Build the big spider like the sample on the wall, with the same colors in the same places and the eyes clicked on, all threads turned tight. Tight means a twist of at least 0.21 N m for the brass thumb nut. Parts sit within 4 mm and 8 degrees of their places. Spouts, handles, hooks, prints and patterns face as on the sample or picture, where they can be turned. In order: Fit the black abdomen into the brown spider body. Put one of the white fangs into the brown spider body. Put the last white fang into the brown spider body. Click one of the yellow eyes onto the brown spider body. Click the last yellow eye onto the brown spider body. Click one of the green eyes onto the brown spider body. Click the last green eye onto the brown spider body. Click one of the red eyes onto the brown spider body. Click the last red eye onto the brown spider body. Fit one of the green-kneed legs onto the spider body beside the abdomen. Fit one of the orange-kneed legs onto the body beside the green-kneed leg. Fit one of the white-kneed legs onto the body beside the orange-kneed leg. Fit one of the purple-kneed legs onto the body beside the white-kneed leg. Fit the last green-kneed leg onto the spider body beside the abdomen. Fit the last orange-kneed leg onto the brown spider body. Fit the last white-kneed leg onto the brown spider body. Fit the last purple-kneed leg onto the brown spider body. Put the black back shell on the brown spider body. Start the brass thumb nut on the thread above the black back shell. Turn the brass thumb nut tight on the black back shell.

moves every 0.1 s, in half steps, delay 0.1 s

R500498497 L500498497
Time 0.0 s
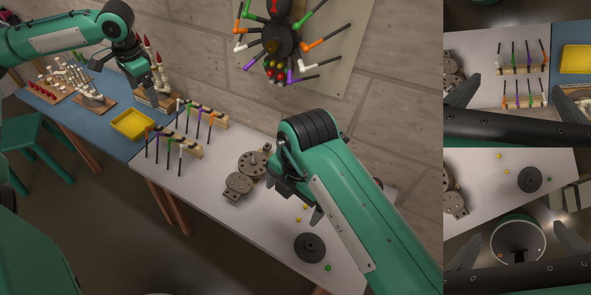C550 R527638322500600500565500424110e554595234 L435624403500600499435501576110e343582398

R503500490
R507502476
R516508453
R527512428
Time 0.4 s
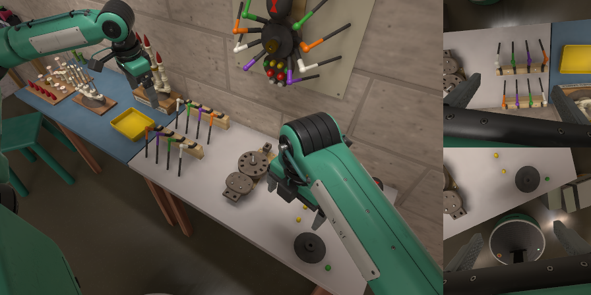C550 R528638319500600499565500424110e554595232 L435624403500600499435501576110e343582398

R532514417
R529512425
R522510442
R514506463
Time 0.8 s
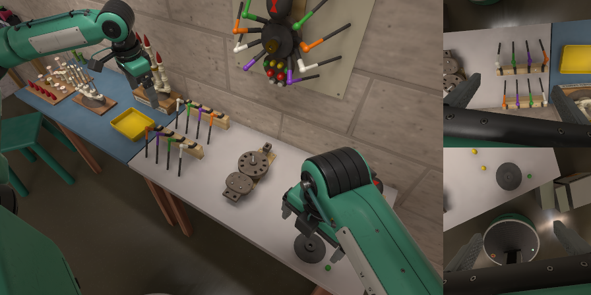C550 R534641303500600500565500424110e556598216 L435624403500600499435501576110e343582398

R507502480
hold
hold
hold
hold
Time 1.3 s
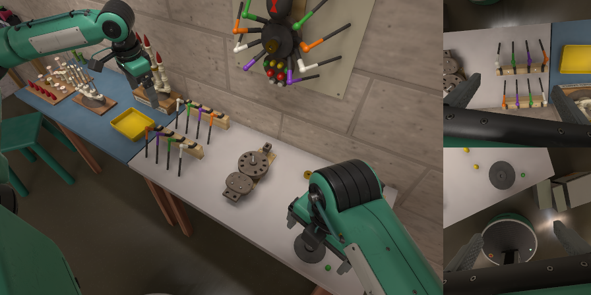C550 R535642300500600499565500424110e557599210 L435624403500600499435501576110e343582398

hold
R500496497
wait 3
B504501505
B514503519
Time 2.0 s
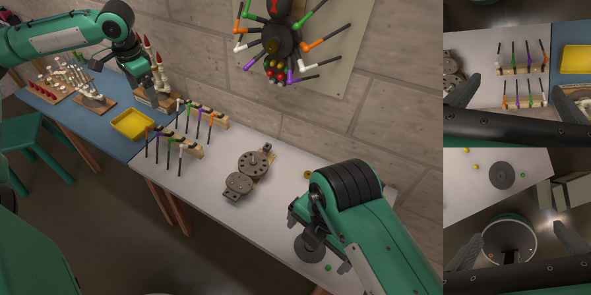C550 R535642300500600499565500424110e557599210 L435624403500600499435501576110e343582398

R500500500 B528506536
B539509550
B545511558
B546511559
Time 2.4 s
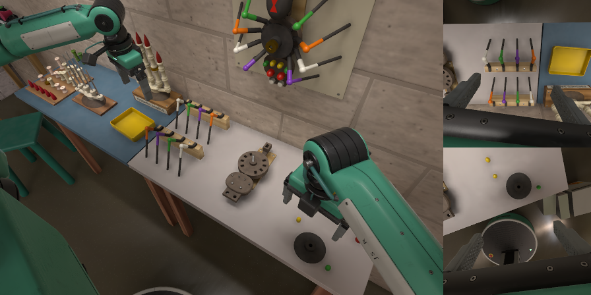C550 R536642320500600500572500430110e566599233 L427624413500600499429500570110e336582401

B542510554
B534508544
B521505529
hold
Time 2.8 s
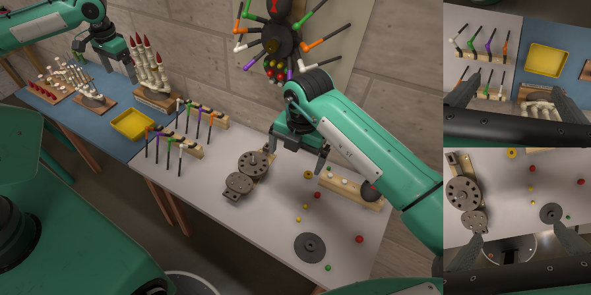C550 R534642356500600499582499442110e576599274 L411624431500600499418501558110e322582403

hold
hold
hold
hold
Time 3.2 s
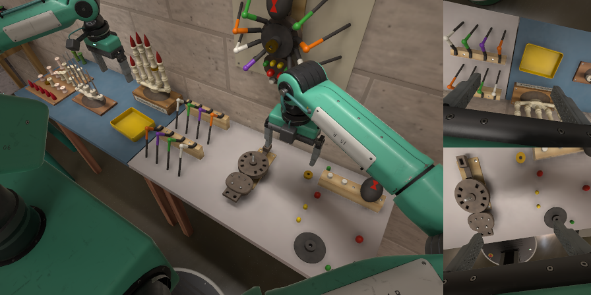C550 R532641359500600500583500444110e577599279 L408623431500600499417501556110e320582403

hold
hold
hold
R516506494504500498468 L505502493500510500460
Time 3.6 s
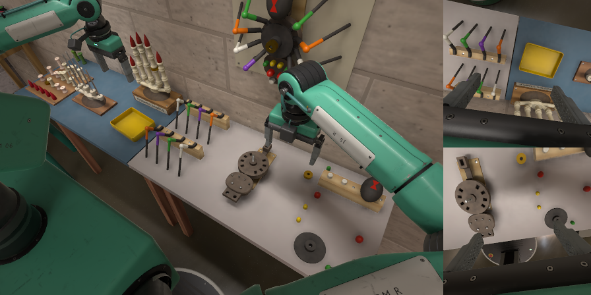C550 R533642360500600499583500444110e577599279 L408624432500600499417501556110e321582403

R536518494505500496500 L511512491500524500460
R567536489510500493500 L519522487500542500460
R592548484514500490500 L526528481502558501460
R610556480518502488500 L528532478502566501463
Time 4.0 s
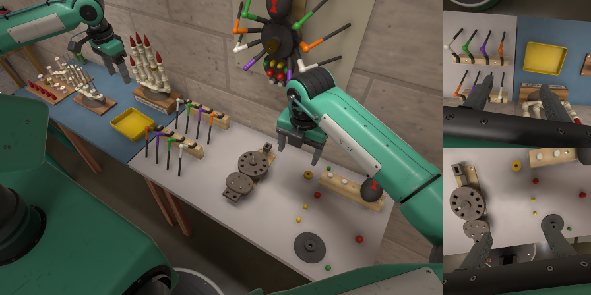C550 R540646359503600503583499444078e579601273 L410627431500600499428501569067e322583404

R616558479519502487500 L529532476500568503500e526498516
R616560479519500487500 L529534479499568502500e526496516
R614560481519500487500 L529534479500568500500e526500516
R616560479519500487500 L528534478500568500500e526504516
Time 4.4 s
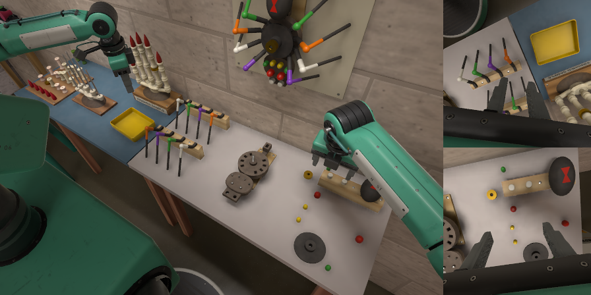C550 R564658355512598517583500444078e581607256 L417634427498600499470500595030e326583407

R613558480519500487500 L528532478500568500500e530504516
R598552484518502488500 L528532481502570501500e530502516
R577546491515502489500 L529534479502570501500
R547536499511500491500 L527534480500568500500
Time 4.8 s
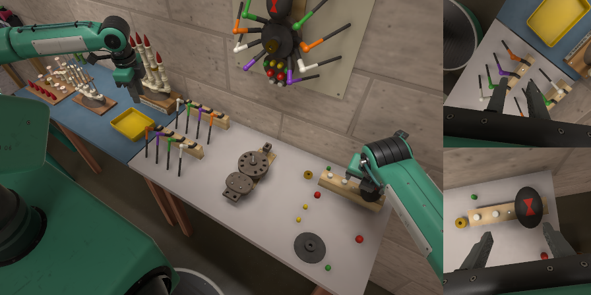C550 R587671351520594529582500443078e580612242 L423642422498600500521500598030e331584410

R522524503508500496500 L527534483500568500500
R507510505504500498500 L527532483500568500500e531504515
L527532483500568500500e531504515
L527534480502568501500e533510516
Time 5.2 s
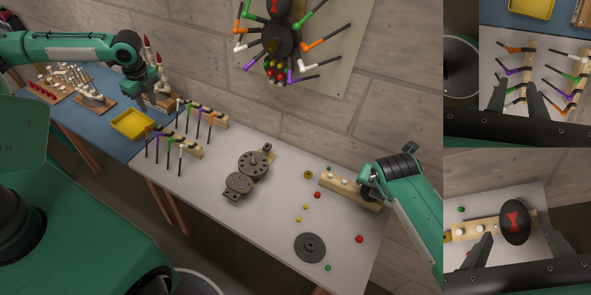C550 R594677352524591535582500443078e579614240 L429649419498600501566500576030e337585413

L527534480502568501500e533512516
L527534480500568500500e534510514
L528534481500568500500e534510514
L528536478500568500500e537510514
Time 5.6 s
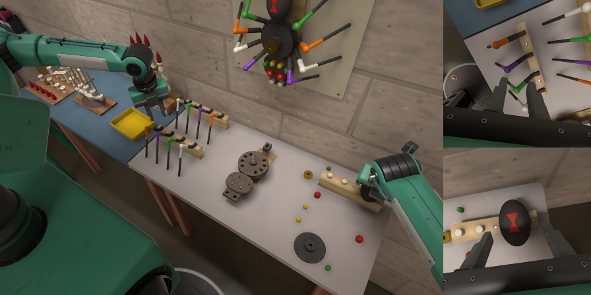C550 R594677352524591535582500443078e579614240 L435657415499600502594501534030e344587416

L528536478501568498500e535514513
L525538479501568498500e531516512
L522540479500568500500e534516512
L514540483500562500500
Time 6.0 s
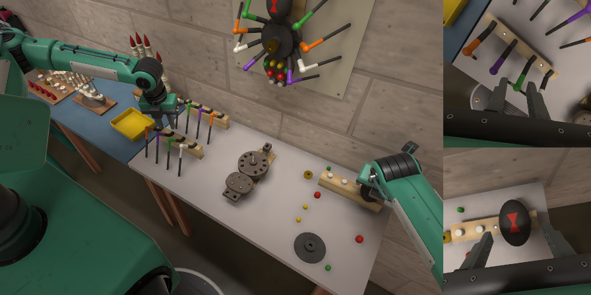C550 R594677352524591535582500443078e579614240 L441665410500600503599500484030e351590419

L510538490500554500500
L505528493500540500500
L500518497501524498500
L498506499501510498500
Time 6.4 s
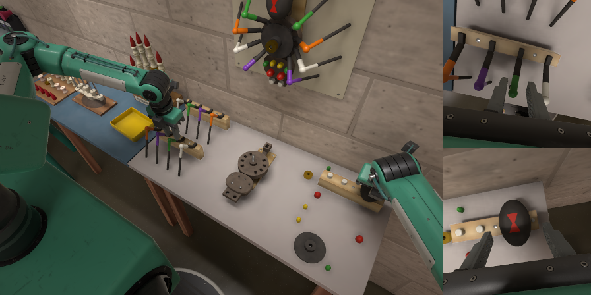C550 R594677352524591535582500443078e579614240 L444673408501600502585500447030e355593420

hold
L498498499500500500500
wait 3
R497498500 L496498499
hold
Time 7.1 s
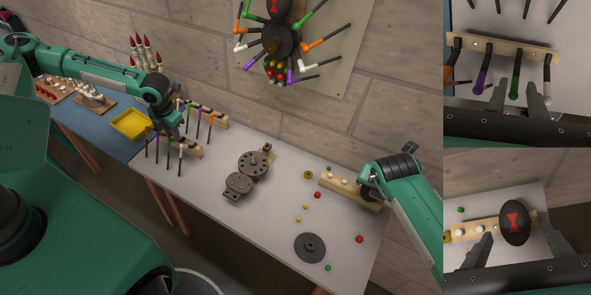C550 R594677352524591535582500443078e579614240 L444674408502600502582500443030e355594420

hold
hold
R499504502
R501512506
R504524512 L498498499
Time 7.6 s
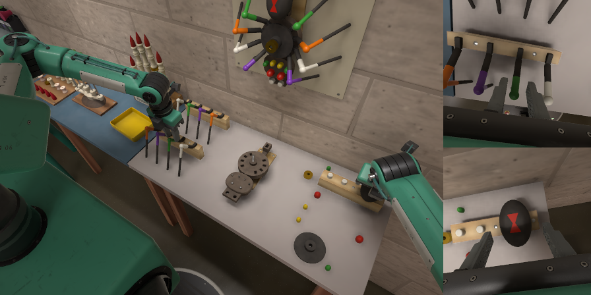C550 R594678352524591535582500443078e580614241 L444674408502600502582500443030e354594420

R504532515501500498500
R506534516
R506532512
R505522511
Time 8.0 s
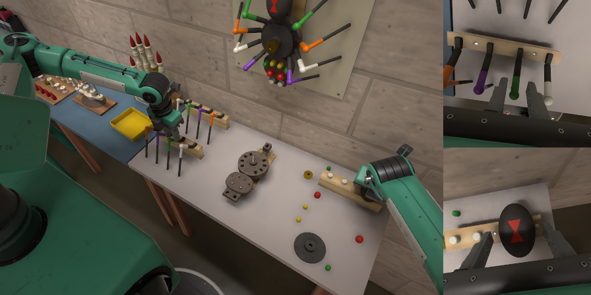C550 R596684355524591535582500443078e580617244 L444674408502600502582500443030e354594420

R501512506500498500497
R499504502
R498500499500500500497
hold
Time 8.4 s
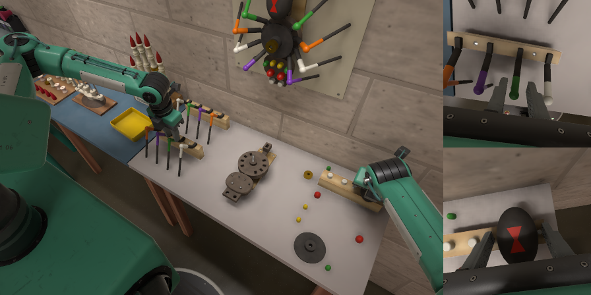C550 R597688357524591535583500444075e580619246 L444674408502600502582500443030e354594420

R498498499500500500497
hold
R498496499501500498497
hold
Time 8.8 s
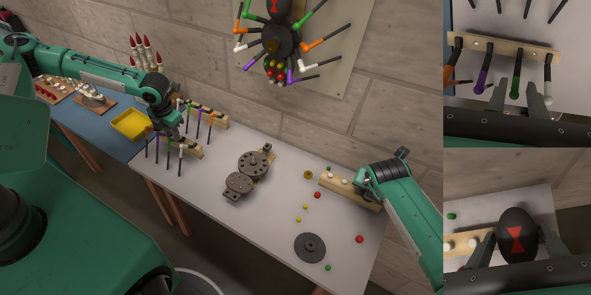C550 R597688357524591535583500444069e580619246 L444674408502600502582500443030e354594420

R498498499500500500497
hold
R500498500500500500497
hold
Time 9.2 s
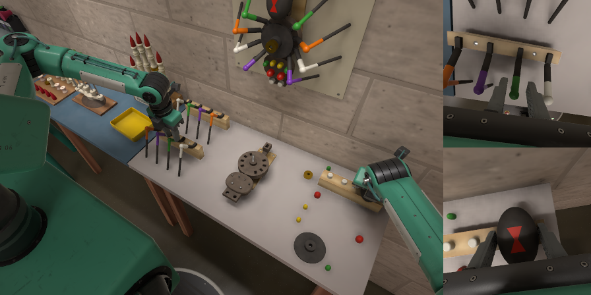C550 R597688357524590535583500444063e580619246 L444674408502600502582500443030e354594420

R498496499500500500497
hold
R498498499500500500497
hold
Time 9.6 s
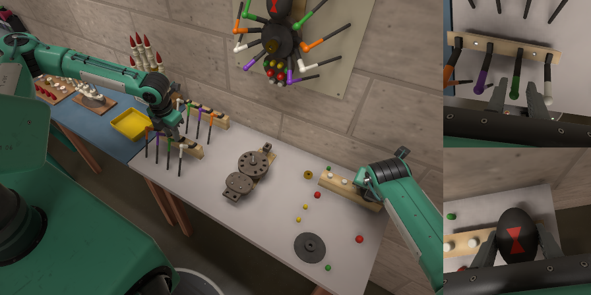C550 R597688357524591535583500444057e580619246 L444674408502600502582500443030e354594420

R498496499500500500497
R498484499
R498472499
R497462498500500500497e502484501
R494456501e502480504
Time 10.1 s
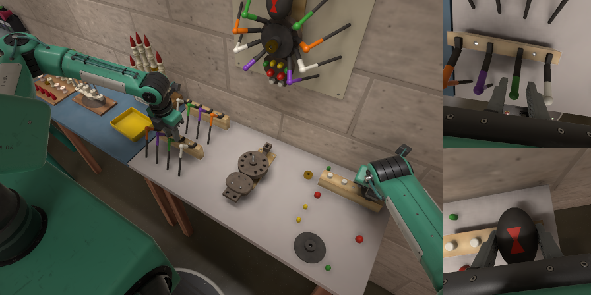C550 R597686357524591535583500444056e580618246 L444674408502600502582500443030e354594420

R482452512
R463458525
R437468544
R414480559
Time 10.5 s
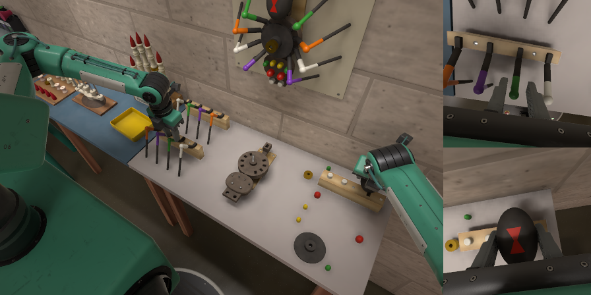C550 R593677360524591535583500444056e580614248 L444674408502600502582500443030e354594420

R402488568
R401490570
R399492570
R400492569e486502593
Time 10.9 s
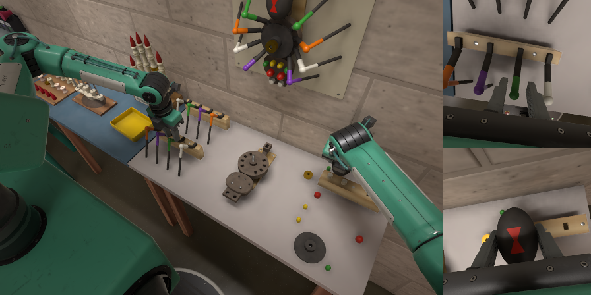C550 R574674373524591535583500444056e580616263 L444674408502600502582500443030e354594420

R401494570e479502598
R401496570e473504601
R399498570502500501500
R400498569
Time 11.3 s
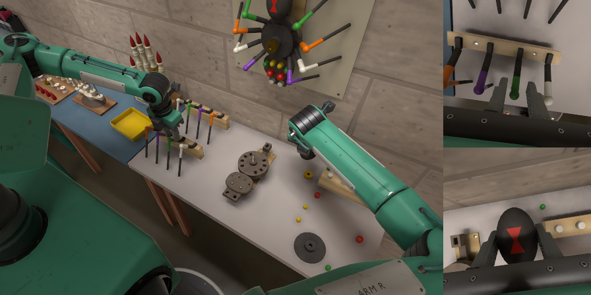C550 R553673389524591535583500444056e575616284 L444674408502600502582500443030e354594420

R405500565
R412504562
R428516549
R448526535
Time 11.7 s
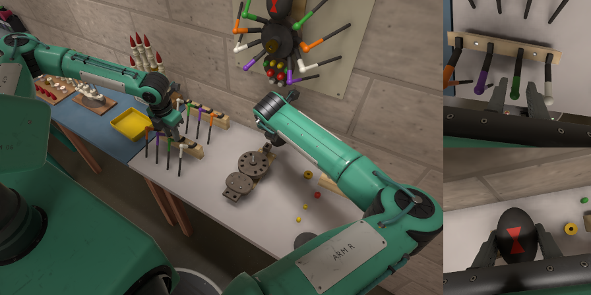C550 R533674403524591535582500443056e567618303 L444674408502600502582500443030e354594420

R474528516
R490524503
R501512498
R501502498
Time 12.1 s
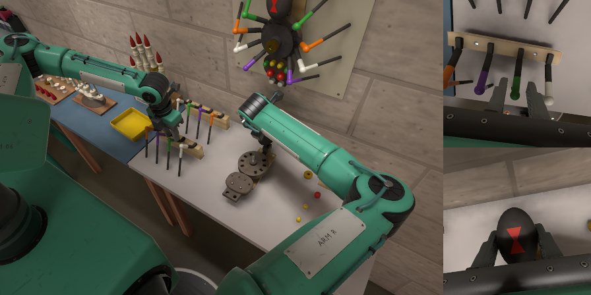C550 R525679408524590535582500443056e562621310 L444674408502600502582500443030e354594420

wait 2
R500498497
hold
R501498496
hold
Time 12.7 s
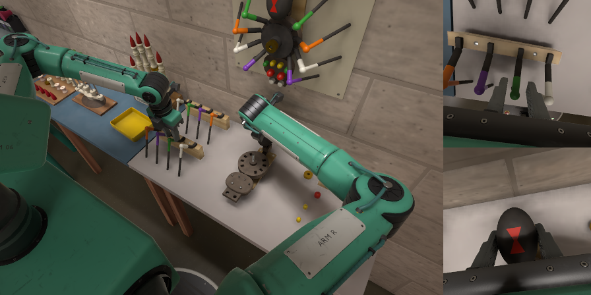C550 R525680408524590535583500444056e562621310 L444674408502600502582500443030e354594420

hold
hold
R504502498
R506506499
R504510498
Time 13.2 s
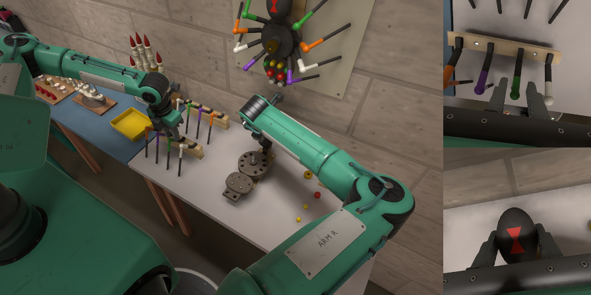C550 R526681408524590535583500444056e562621310 L444674408502600502582500443030e354594420

R501512498
R498508499
hold
hold
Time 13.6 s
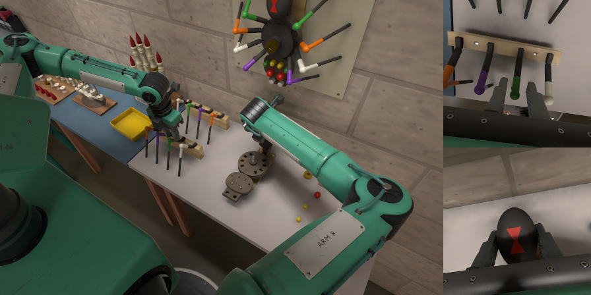C550 R526682408524590536583500444056e562622310 L444674408502600502582500443030e354594420

hold
R500506497
R500512497
R501518496
R502518497
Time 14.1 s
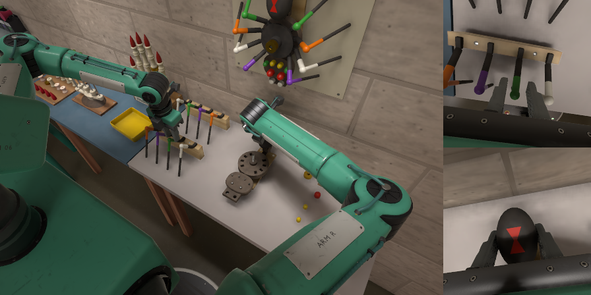C550 R526683408524590536583500444056e562623310 L444674408502600502582500443030e354594420

R502520497
R500518497
R500514497498502499500
hold
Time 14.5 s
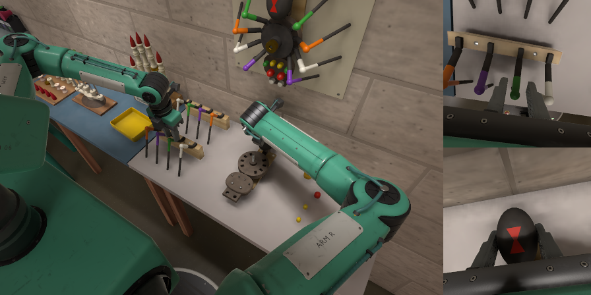C550 R526686408524590536582501443056e561624310 L444674408502600502582500443030e354594420

R501504496
R502500497
hold
hold
R502500497500500500516
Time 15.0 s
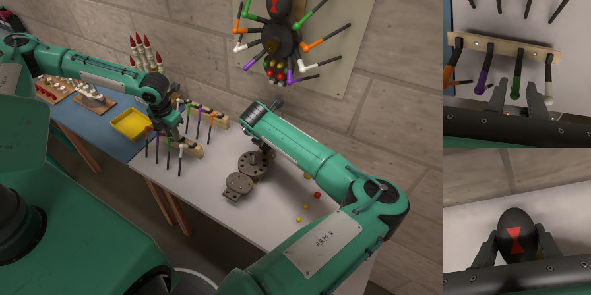C550 R526686408524590535582500443056e561624310 L444674408502600502582500443030e354594420

hold
hold
hold
R496490495
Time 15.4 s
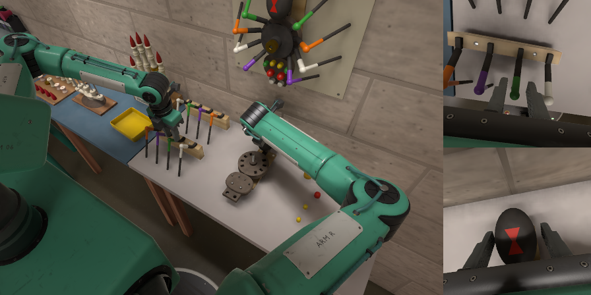C550 R527687408524590535582500443072e561624310 L444674408502600502582500443030e354594420

R494478491
R492464484
R489452477499500502500
R497444466495500504500
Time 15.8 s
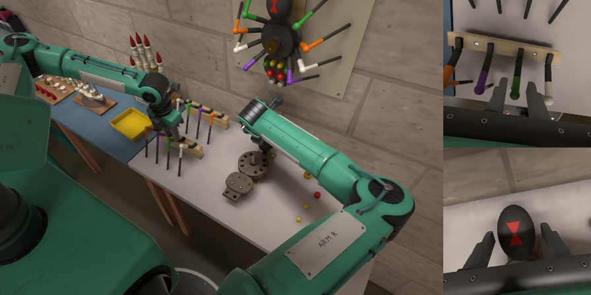C550 R525681406524590535582500443072e562622309 L444674408502600502582500443030e354594420

R514440453494500505500
R538454443491500506497
R561476438490500507500
R580502436487500508497
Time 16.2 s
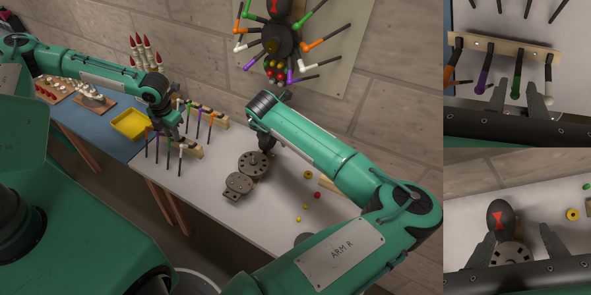C550 R530671396521593530582500443069e567616302 L444674408502600502582500443030e354594420

R593522441485500511500
R599534443481500513497
R602538443478500514500
R599536443478500514497
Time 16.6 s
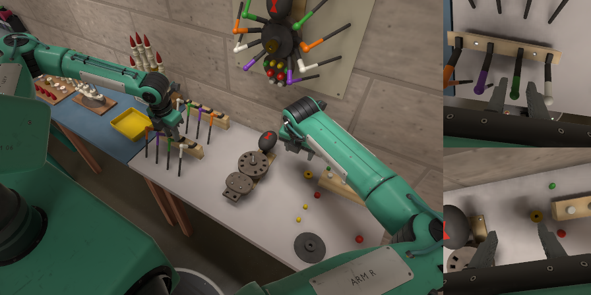C550 R550676384513597518582500443063e574617287 L444674408502600502582500443030e354594420

R597534446481502513500
R578534455482502512497
R556540466483500510500
R530538482488500506497
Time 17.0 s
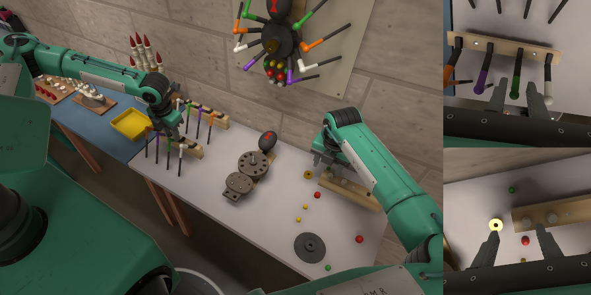C550 R569684374503600504582500443057e577618279 L444674408502600502582500443030e354594420

R510532493493500503500
R501520496497500500497
hold
R500506500502500501497
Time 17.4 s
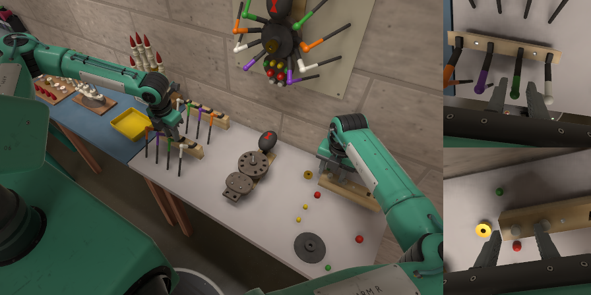C550 R571690372500600499582499443051e576621280 L444674408502600502582500443030e354594420

hold
R498496499501500498497
hold
R498498499500500500497
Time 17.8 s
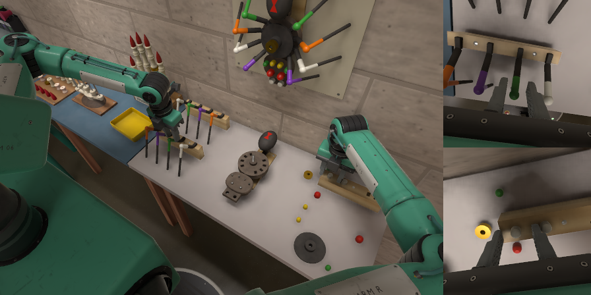C550 R571690372501600500582499443045e576621280 L444674408502600502582500443030e354594420

hold
R498498499500500500497
R498498499500500500488
R499498502
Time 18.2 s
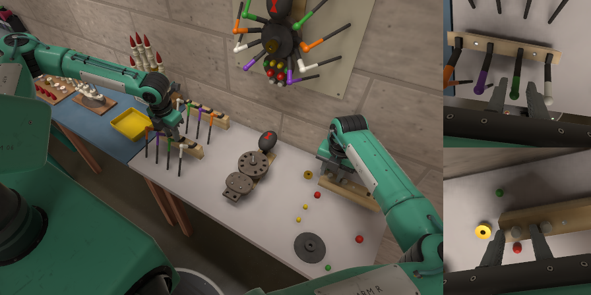C550 R571690372500600500582500443030e576621280 L444674408502600502582500443030e354594420

R499498502500500500470
hold
hold
hold
R500492497
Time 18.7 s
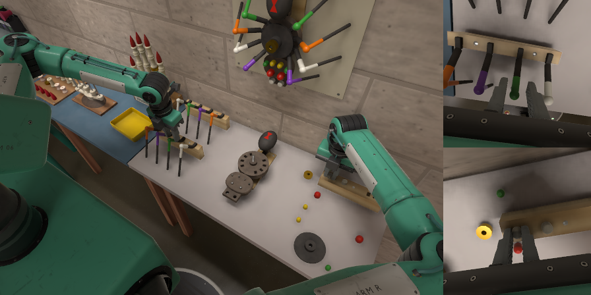C550 R571690373500600500582500443014e576621280 L444674408502600502582500443030e354594420

R500478497
R498466499
R498458499
R497454498
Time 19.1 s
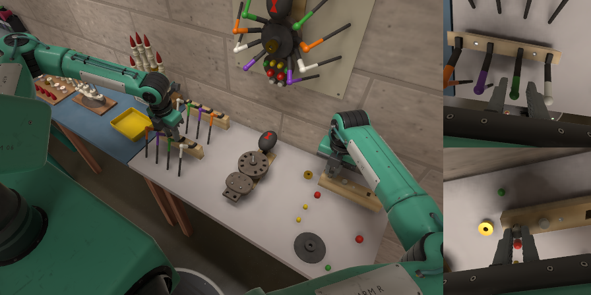C550 R571686373500600500582500443014e576620280 L444674408502600502582500443030e354594420

R494454498
R478458497
R450466491
R418476488
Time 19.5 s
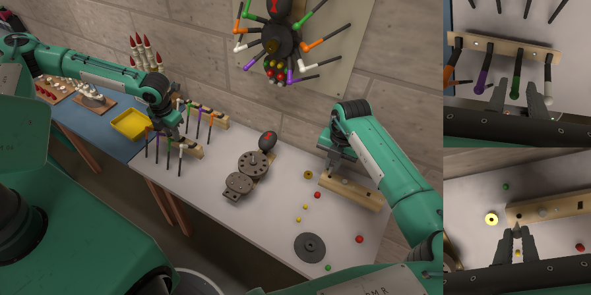C550 R568677372500600500582500443014e577616279 L444674408502600502582500443030e354594420

R391486484
R378490482
R373492481
R373492481
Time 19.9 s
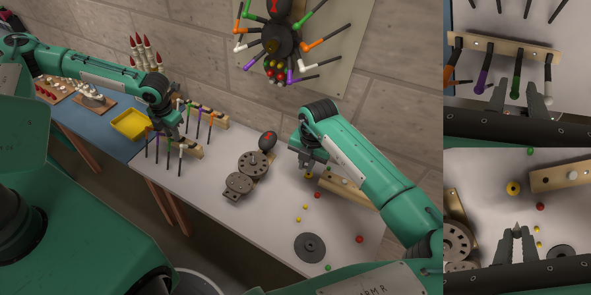C550 R545674369501600500582499443014e576616280 L444674408502600502582500443030e354594420

R375492480e488500538
R375492480
R373494481
R376498481
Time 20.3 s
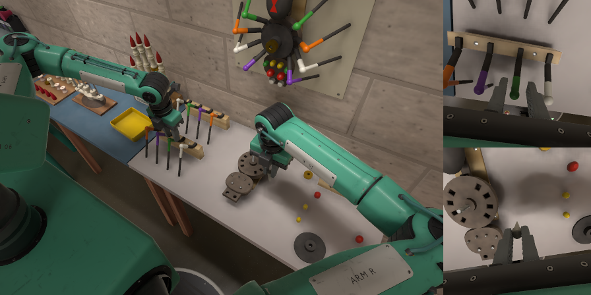C550 R519672365501600500582499443014e574616288 L444674408502600502582500443030e354594420

R379500480
R392506482500498503500
R414514486
R444522489
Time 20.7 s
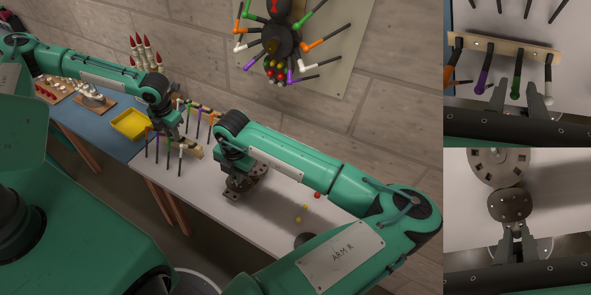C550 R495673362500600500582500443014e567619302 L444674408502600502582500443030e354594420

R473524493
R491518496
R500508500
hold
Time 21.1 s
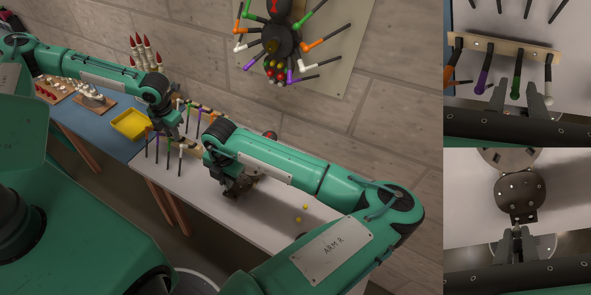C550 R489678361500600500583500444014e564622306 L444674408502600502582500443030e354594420

hold
R500498497
R500504497
R501514498
R501522498
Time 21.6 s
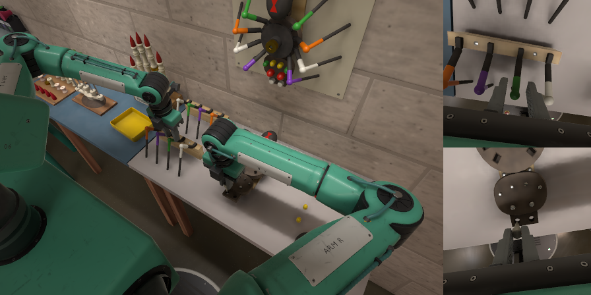C550 R489679361500600500583500444014e564622306 L444674408502600502582500443030e354594420

R502524497
R502522497
R500522497
R500524497
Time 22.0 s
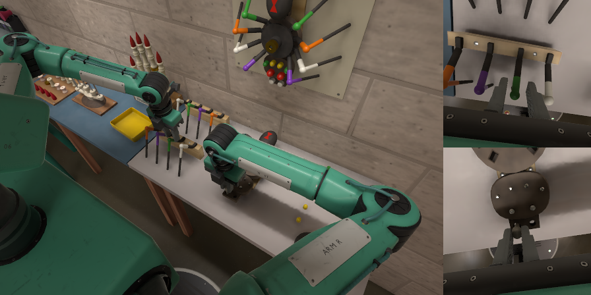C550 R489683361499600500583500444014e564625305 L444674408502600502582500443030e354594420

R501526498
R503524500
R501520498
R501516498
